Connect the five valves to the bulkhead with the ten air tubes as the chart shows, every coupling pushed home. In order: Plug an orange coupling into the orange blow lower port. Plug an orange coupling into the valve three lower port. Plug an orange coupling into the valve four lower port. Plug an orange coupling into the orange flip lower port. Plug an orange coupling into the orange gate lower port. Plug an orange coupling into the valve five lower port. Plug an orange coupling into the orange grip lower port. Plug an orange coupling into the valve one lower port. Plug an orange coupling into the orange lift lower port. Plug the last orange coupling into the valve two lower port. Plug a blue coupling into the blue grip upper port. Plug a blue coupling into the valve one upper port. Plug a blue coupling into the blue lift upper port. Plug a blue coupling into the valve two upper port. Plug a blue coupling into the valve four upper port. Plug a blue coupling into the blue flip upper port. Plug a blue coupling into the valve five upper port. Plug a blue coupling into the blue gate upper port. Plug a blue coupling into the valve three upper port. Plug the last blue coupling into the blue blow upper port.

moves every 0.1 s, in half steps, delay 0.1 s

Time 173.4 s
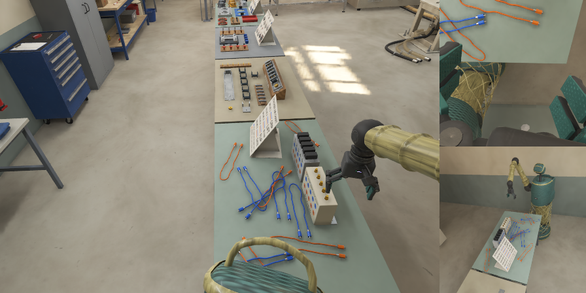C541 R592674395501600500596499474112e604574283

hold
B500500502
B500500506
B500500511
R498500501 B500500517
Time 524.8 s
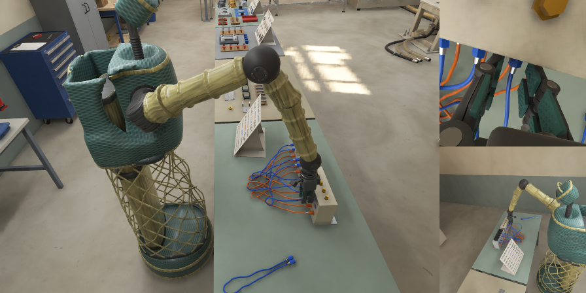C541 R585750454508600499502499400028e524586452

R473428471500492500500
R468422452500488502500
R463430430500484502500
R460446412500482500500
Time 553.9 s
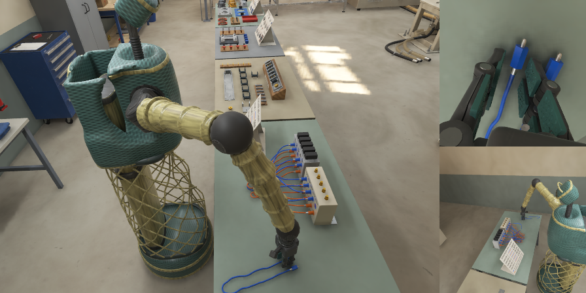C541 R554776393507600501536499407029e500610395

hold
hold
R498500500500500500472
hold
hold
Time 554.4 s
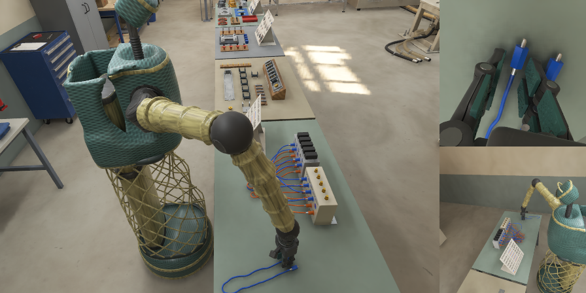C541 R554776393507600501536499407015e500610394

R500498502
hold
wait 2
R498490502
R496478502
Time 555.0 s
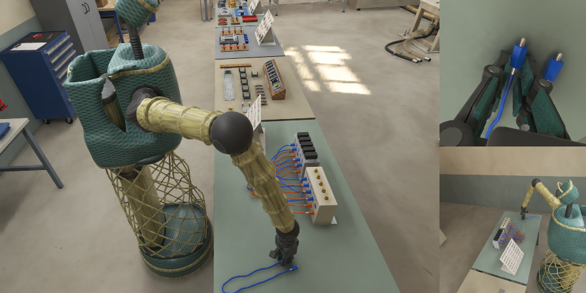C541 R554776393507600501536499407015e500609395

R490456502500502500500
R478436503500506500500
R462410506500508500500
R450392508500510502500
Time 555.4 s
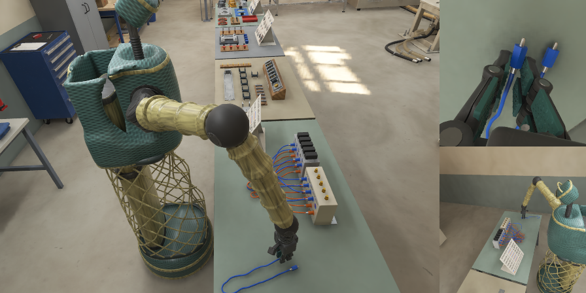C541 R550765393508600501534499406015e494596396

R444384507500512502500e443390527
R442382505500512502500e436392531
R442382505500512502500
R440378505500512502500
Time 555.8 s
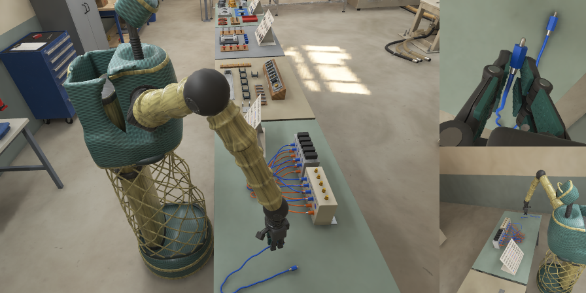C541 R538740394508600500525498403015e479572402

R438378505502512504500
R438378507502512504500
R441382509500514502500
R445388515500512502500e415416562
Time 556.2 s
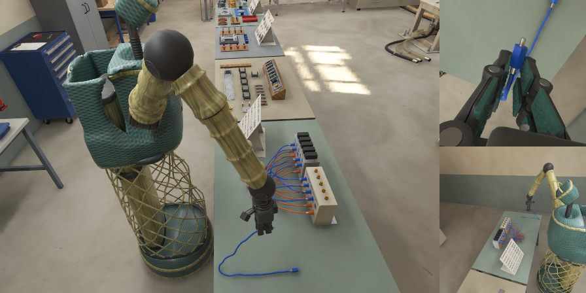C541 R524714395508600500516499401015e456552409

R456408534500510502500e452422586
R469432559500508502500e479434591
R485462589500506502500
R498488614500504502500
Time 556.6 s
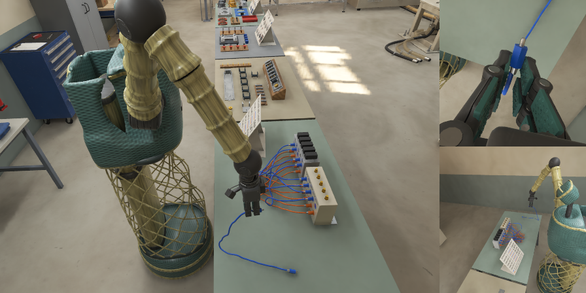C541 R516696404508600499509498400015e450538427

R506506628502504502500
R509510635
R509512637502502500500
R509512639
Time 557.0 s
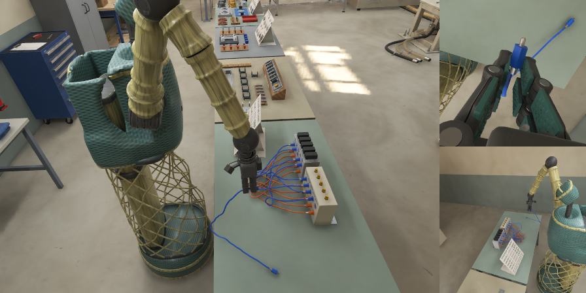C541 R517697431507600498506498400015e461533447

R509512639502502500500
R509512639
R509512639
R511512637502502498500
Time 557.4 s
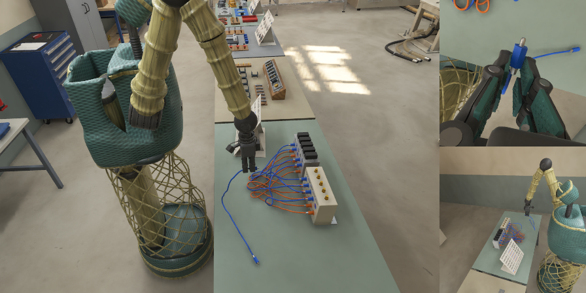C541 R518700461506600498505498400015e470532469

R509512639
R509514639504502500500
R511514637504502500500
R513516635e518516579
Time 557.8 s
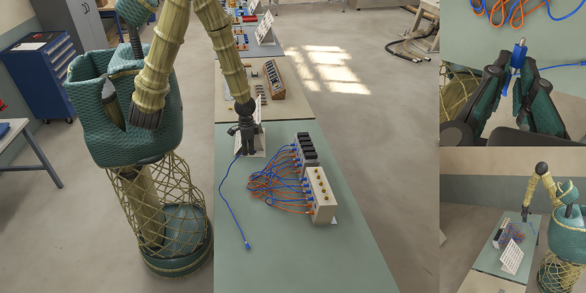C541 R520703490507600498503497400015e475534493

R526522621
R545532604504502500500
R570548580
R591560559
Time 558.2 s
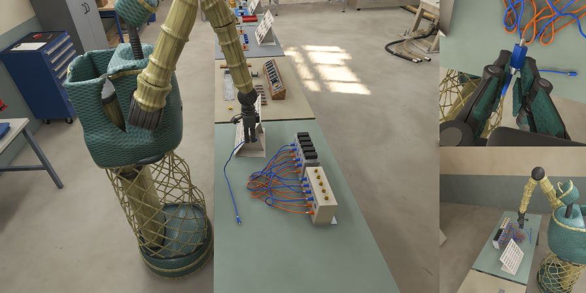C541 R527709515507600498502498400015e484541508

R604568545
R610572538
R612572536
R612572536
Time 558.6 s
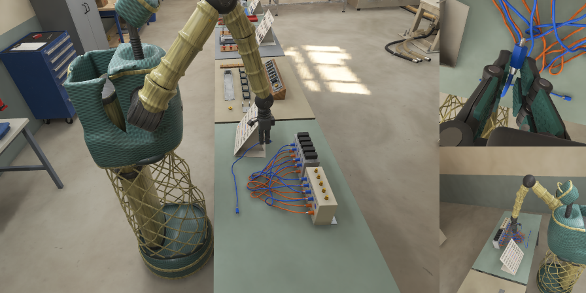C541 R549724524506600499502499400015e503558514

R608574533
R603576531
R585574524
R565572517
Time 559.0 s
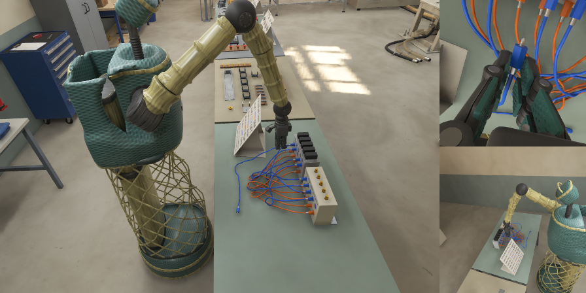C541 R572740531506600499502499400015e518577518

R542562510
R522550505
R510532502
R504516500498500498500
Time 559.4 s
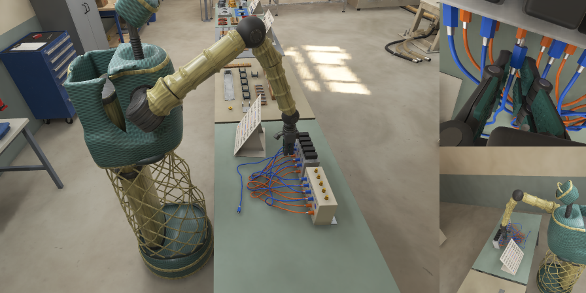C541 R579752533506600499502499400015e524588520

R502506500
hold
hold
hold
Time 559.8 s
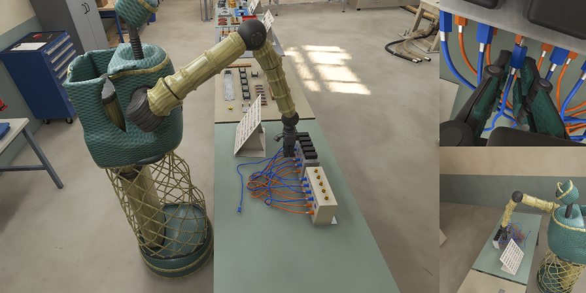C541 R580754533507600499502498400015e524589521

hold
hold
R500500500
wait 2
R500500500
hold
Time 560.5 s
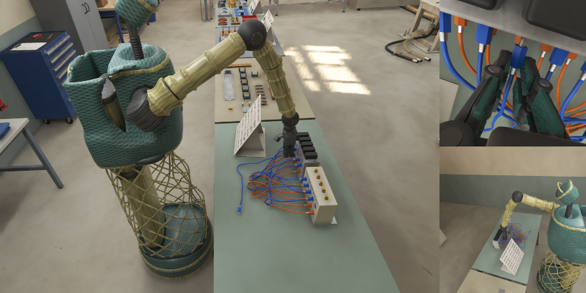C541 R580754533507600499502498400015e524589521

hold
R502500500
R504500500
R506498498
R508498498
R510500500
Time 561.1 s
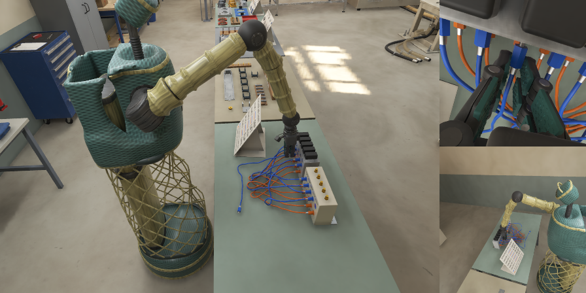C541 R581754533507600499502498400015e525589520

R510500500
R512500501
R514500501
R516500501
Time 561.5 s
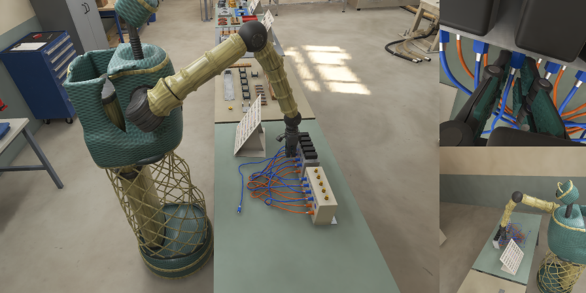C541 R583754533507600498502498400015e525590520

R518500501
R518500501
hold
hold
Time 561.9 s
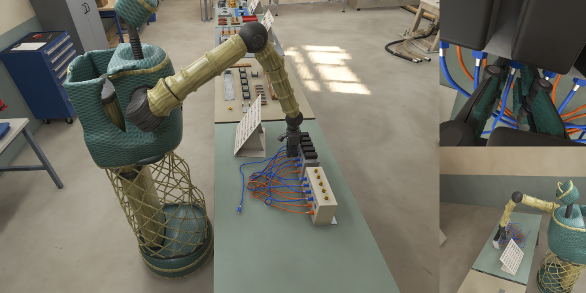C541 R584754533506600498502498400015e526591520

R504500500
R498500500
R496500502
hold
hold
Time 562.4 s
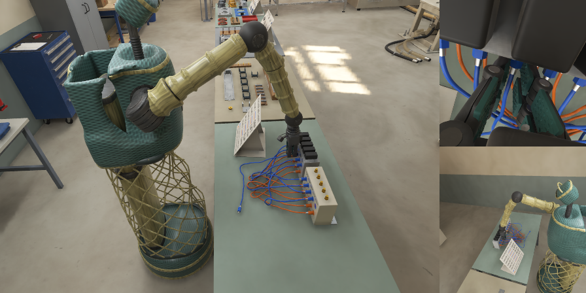C541 R584754533507600499502498400015e525590520

R498498500
hold
hold
hold
R498498500502500500514
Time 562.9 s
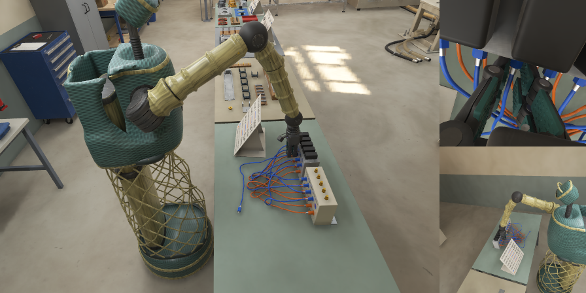C541 R584754533507600499502498400015e525590520

R496498502504500500513
R494492502
R494482498
R486466493500506500500
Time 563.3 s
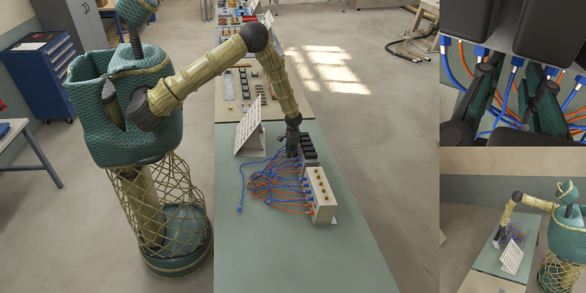C541 R583753533507600500502500400028e525588518

R477452487500514500500
R461442470500526500500
R448438451500540500500
R435444435500554500500
